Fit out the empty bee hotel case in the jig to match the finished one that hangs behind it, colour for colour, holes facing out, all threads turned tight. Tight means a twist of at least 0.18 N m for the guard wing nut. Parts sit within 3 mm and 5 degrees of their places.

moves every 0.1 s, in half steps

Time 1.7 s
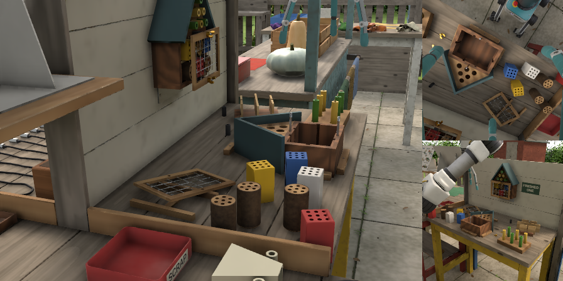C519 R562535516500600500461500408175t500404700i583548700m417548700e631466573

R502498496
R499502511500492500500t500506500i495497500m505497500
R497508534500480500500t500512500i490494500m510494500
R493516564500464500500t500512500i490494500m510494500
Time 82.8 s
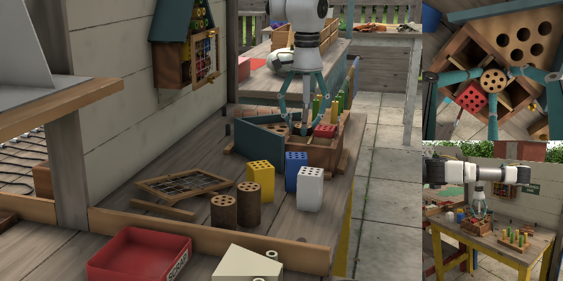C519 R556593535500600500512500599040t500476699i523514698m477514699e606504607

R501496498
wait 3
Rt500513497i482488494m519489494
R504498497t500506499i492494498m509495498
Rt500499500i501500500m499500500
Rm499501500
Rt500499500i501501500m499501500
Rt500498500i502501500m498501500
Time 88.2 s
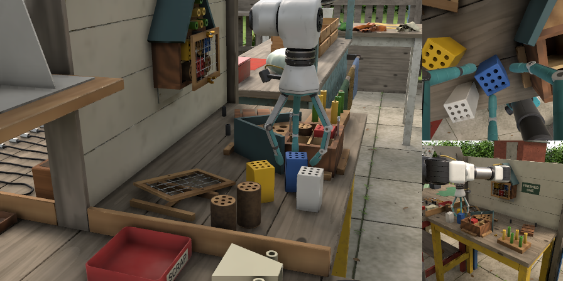C519 R544596494500600500592500539064t500462699i534520699m467519699e573508577

Rt500505500i496498500m504498500
Rt500505500i496498500m504498500
Rt500505500m504498500
Rt500505500i497498500m504497500
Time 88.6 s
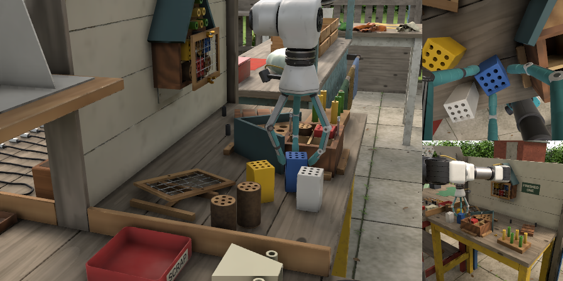C519 R544595494500600500592500539054t500468699i529517699m471517699e573508577

Rt500500501i497498500m504497500
Rt500499500i497498501m499500500
Ri497498501
Ri496498500
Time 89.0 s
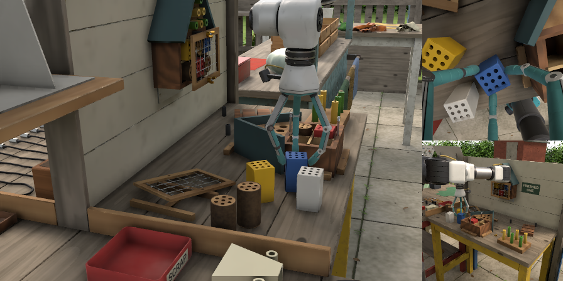C519 R544595494500600500592500539051t500468700i525515700m471517700e573508577

Ri495497500
Ri495497500
Rt500502500i498499500m502499500
Rt500509498i492495497m510494498
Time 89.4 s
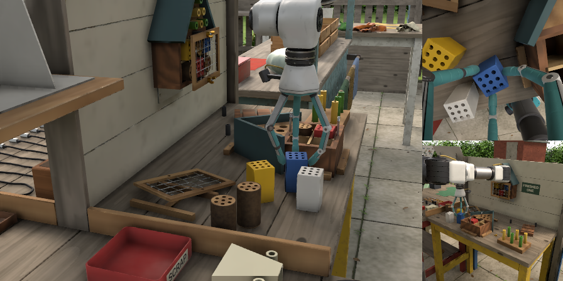C519 R544595494500600500592500539047t500468700i521513700m471517700e573508577

Rt500515496i484491494m518489495
R504490497t500517495i480488492m521487493
R504468497i482489493
R503436499m520486494
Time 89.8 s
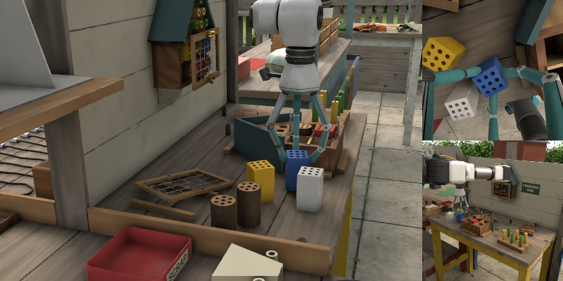C519 R544594494500600500592500539042t500471698i518511698m474517699e573508577

R505398504i484491495
R507370517500502500500m519485494
R516356544500506500500
R525360572500510500500
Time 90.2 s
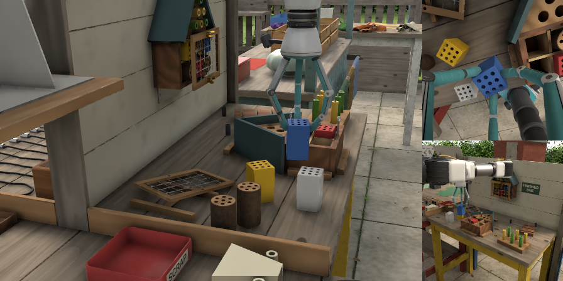C519 R545575498500600500593501537042t500471698i518511698m473517699e575501580

R537386607501514498500e578454592
R544416633501516498500e604468607
R548450651501518498500e625486617
R549478658500520500500e640502614
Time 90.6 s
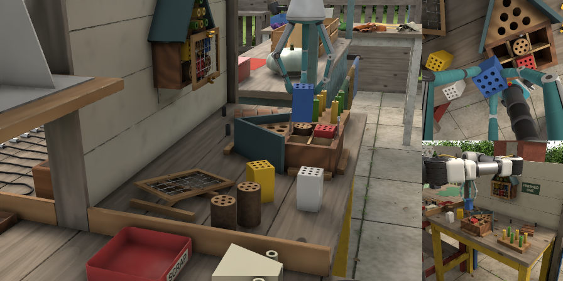C519 R551562518500600499596501529042t500471698i518511698m473517699e589495595

R550502661501522498500e649510605
R549526653503520499500m519484494
R544550633503518499500
R534568604503514499500
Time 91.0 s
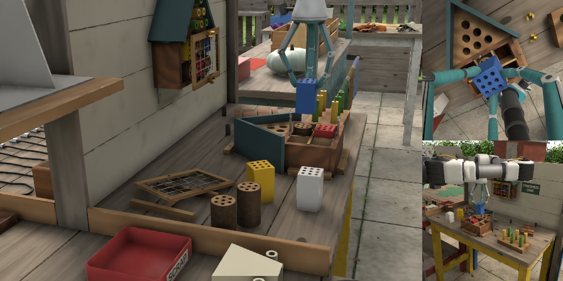C519 R559566542500600500598500518042t500471698i518511698m473516699e611497610

R522570564
R513560533
R505538512
hold
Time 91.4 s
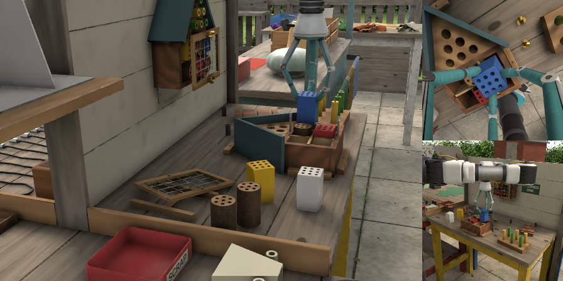C519 R560575548500600500599500516042t500471698i517511698m473516699e620500614

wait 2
Ri486492495m519484493
hold
R503498499497500501500
R503500504495500502500
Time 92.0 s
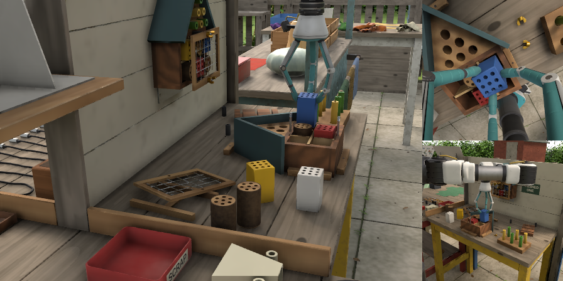C519 R560576548500600500599500516042t500471698i517511698m473516699e620500614

R503502508490500502500
R504506511487502503500
R503508508
R505510504
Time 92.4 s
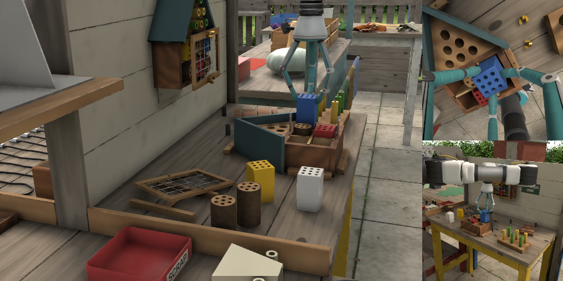C519 R561577550499600495599502515042t500471698i517511698m473516699e625500615

R503512499
R504512497
R502512496
R503512499
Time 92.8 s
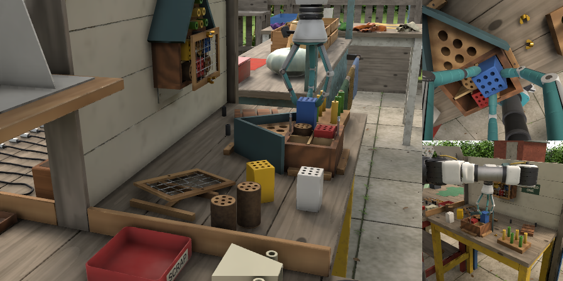C519 R561580550499600494599502515042t500471698i517511698m473516699e625500615

R501514498
R501514498
R502514496
R504512497i487492496m520483493
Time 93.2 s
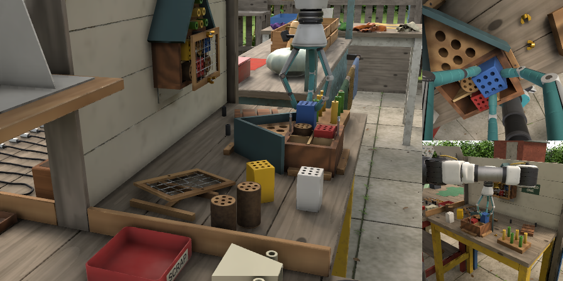C519 R561582550499600494599502515042t500471698i517511698m473516699e625501615

R504512497
R504512497
R502512496
R501512498
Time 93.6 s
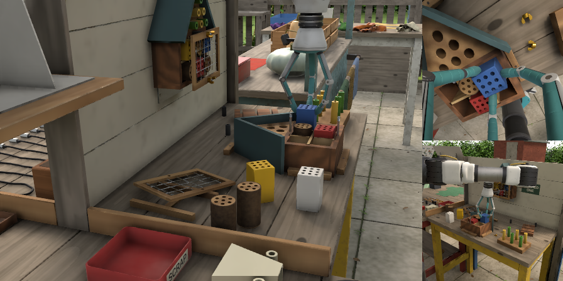C519 R561585550499600494599502515042t500471698i518511698m473516699e625501615

R501514498
R503514499
R504514497
R504512497
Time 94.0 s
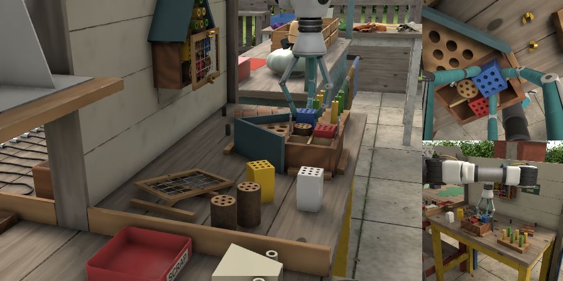C519 R561587550499600494599502515042t500471698i518511698m473516699e625502615

R502512496
R501512498
R501514498
R503514499
